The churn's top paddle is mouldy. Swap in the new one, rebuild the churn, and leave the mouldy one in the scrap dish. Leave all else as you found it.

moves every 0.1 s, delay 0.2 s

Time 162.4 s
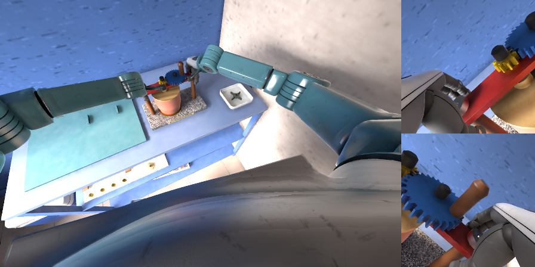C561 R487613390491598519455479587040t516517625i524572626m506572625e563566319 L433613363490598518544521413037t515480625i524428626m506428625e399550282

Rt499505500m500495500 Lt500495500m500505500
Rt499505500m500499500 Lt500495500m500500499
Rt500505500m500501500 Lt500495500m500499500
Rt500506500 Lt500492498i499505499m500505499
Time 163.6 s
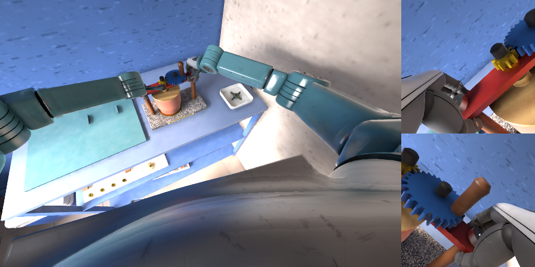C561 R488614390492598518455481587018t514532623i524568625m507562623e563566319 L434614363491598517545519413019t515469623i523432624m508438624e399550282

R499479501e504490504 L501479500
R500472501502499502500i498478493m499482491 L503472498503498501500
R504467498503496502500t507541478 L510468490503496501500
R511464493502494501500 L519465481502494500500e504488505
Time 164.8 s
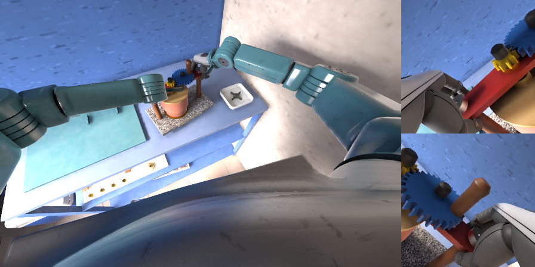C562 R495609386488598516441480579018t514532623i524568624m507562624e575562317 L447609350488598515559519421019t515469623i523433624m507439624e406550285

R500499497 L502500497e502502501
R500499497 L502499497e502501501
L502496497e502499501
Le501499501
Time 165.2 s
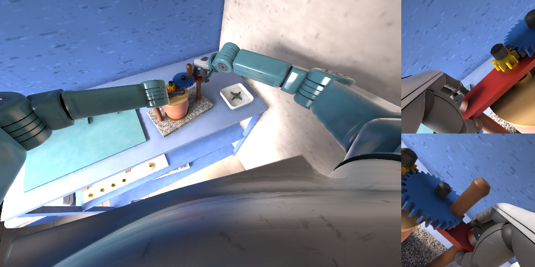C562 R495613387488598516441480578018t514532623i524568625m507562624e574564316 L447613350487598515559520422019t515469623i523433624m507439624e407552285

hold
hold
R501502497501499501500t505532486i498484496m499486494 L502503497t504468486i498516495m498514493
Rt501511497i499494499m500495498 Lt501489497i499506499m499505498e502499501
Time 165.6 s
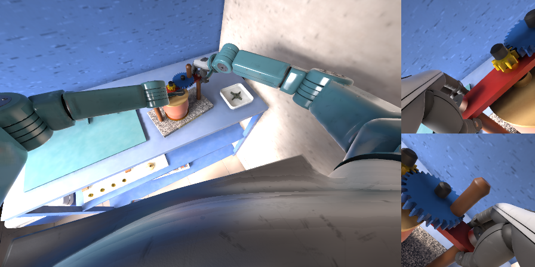C562 R495613387488598516442480579018t514532623i524568625m507562624e574564317 L446613351488598515559520422019t515469623i523433624m507439624e407553285

Rt500499500i500499500m500499500 Lt500501500i501500500m501500500
R502501496500500500500t500499500i500500499m500500499 Lt501502500i501500500m501500500
Rt500499499i500500499m500501499 Lt501502500i500500499m501500500
R502501496t500499500i500501500m500501499 L502501496500500501500t501502500i499500500m500499499
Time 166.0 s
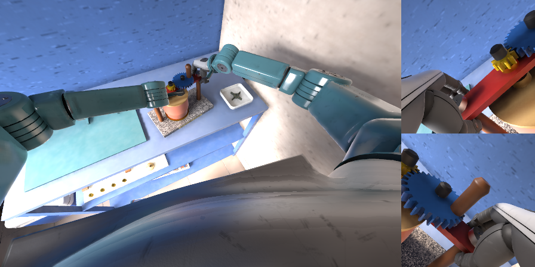C562 R494614388487598517441479578023t514530624i524571625m507564625e573564317 L446614352488598516559520422023t514471623i523430625m507436625e407552285

Rt501493500i500504500m500505499 Lt500507500i500496500m500494499
Rt502485501i499511501m499512500 Lt500512500i500488500m500486499
Rt501482501i499519500m499520500 Lt500516501i500480500m499479499
R502501498t501484501i499517500m499523500 L500502497t500516501i500482500m499477499
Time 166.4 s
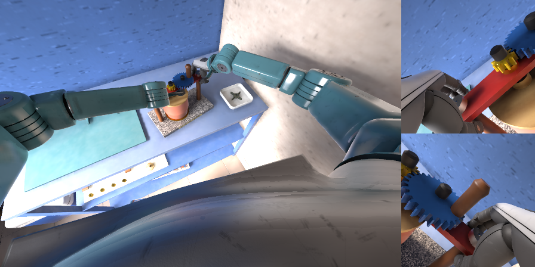C561 R494613388487598517441479578032t514525623i524575625m507569624e573564317 L447613352488598517560521422032t515476623i523426625m507431625e408552286

R501496499i500507500m500511500 L500496498i500493500m499489500
R501488500i500499500m500501500 L500487499t500505500i501502500m500499501
R501478500i500495500 L499477499i500505500m500504501
R502470498t500495500i500501500m500502501 L500470497t500504500i501500500m500500501
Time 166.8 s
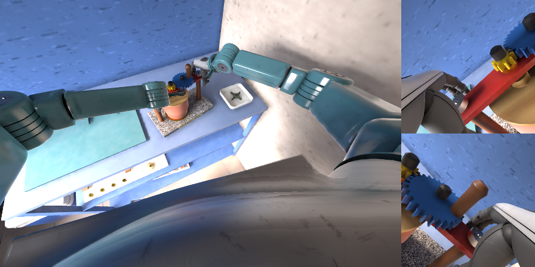C561 R495612387487598517441479578069t515508625i524591626m506590625e574564317 L447612351487598516559521422069t515492624i523408625m506409624e407552286

R507462492t500490500i500508500m500509501 L503462489t500510500i500493500m500492500e492480501
R514459485t500490500i500510500m500510500 L506458479t500511500i500490500m500490500e491478500
R521458479 L509458470e492480499
R524460476 L511461465e495480500
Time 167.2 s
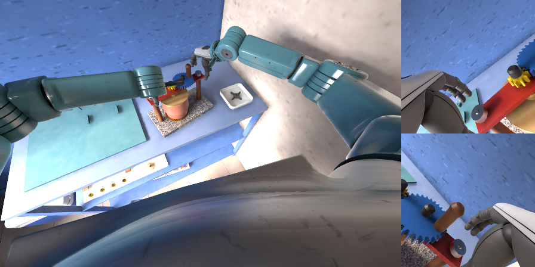C561 R497598385487598517441479578080t515500625i524594626m506594626e577559318 L448598348488598517559521422078t515499625i524406625m506407625e405546286

R524464475t500499500 L510465465e497471501
R521470478 L509470470e501463502
R513482487 L505482481e502473501
R505494496 L502494493499500500500
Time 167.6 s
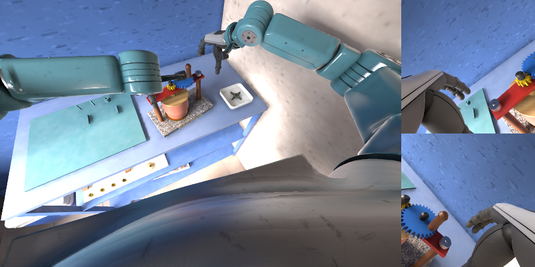C561 R506582375487598517441479578088t515495625i524599626m506598625e590552315 L452582334488598517559521422088t515505624i524401625m506402625e402536286

hold
hold
hold
hold
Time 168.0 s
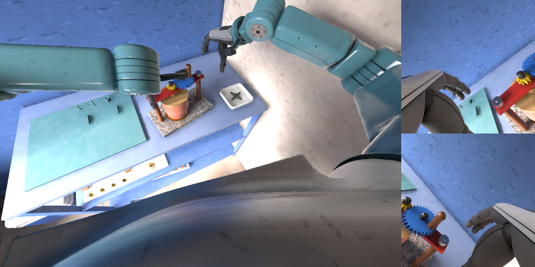C561 R509579373487598517441479578089t515495625i524599626m506599625e594550314 L452579331488598516559520422088t515505624i524401625m506402625e403529286

hold
L500500500
hold
hold
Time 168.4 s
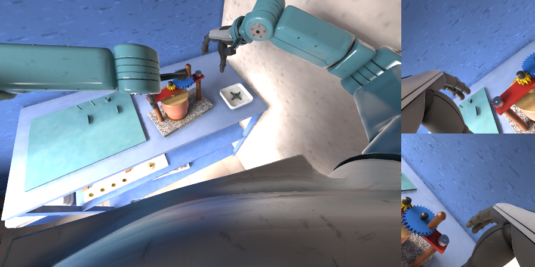C561 R509579373488598517441479578089t515495625i524599626m506599625e593550314 L452579331488598516559520422088t515505624i524401625m506402625e403529286

hold
hold
hold
hold
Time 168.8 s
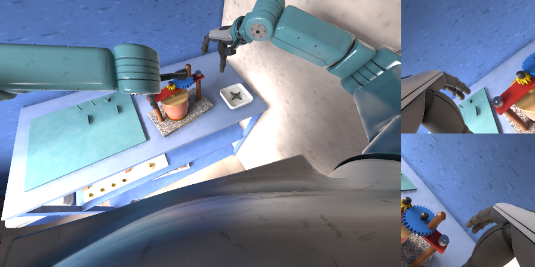C561 R508579373488598517441479578089t515495625i524599626m506599625e593550314 L453579331488598516559520422088t515505624i524401625m506402625e403529286

hold
hold
hold
hold
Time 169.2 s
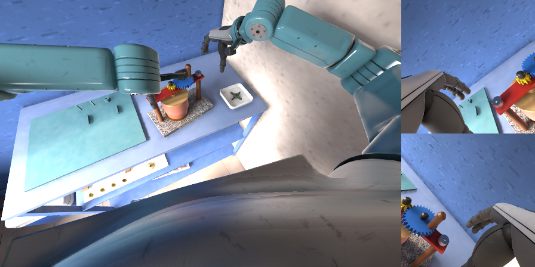C561 R508579373488598517441479578089t515495625i524599626m506599625e593550314 L453579331488598516559520422088t515505624i524401625m506402625e403529286

done
